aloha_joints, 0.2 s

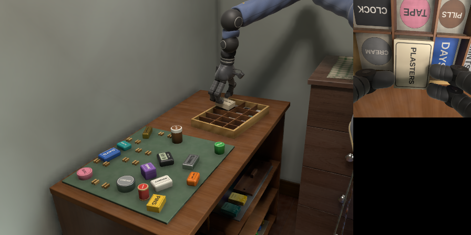R joints 118 63 -126 120 -73 -3 74, 656 -436 69, 13 -5 -99, 33 94 0, 45, tips 0 -35 159, 15 32 160, -15 32 160. Torso joints 586. Camera 321 902 597, 36 -84 -40, -93 -36 -7
[2.061, 1.099, -2.196, 2.103, -1.270, -0.049, 1.289, 0.29, 0.000, -0.035, 0.159, 0.015, 0.032, 0.160, -0.015, 0.032, 0.160, 0.586]

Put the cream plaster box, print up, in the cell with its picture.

[2.037, 1.100, -2.198, 2.095, -1.253, -0.060, 1.274, 0.20, 0.000, -0.031, 0.158, 0.015, 0.029, 0.159, -0.015, 0.029, 0.159, 0.586]
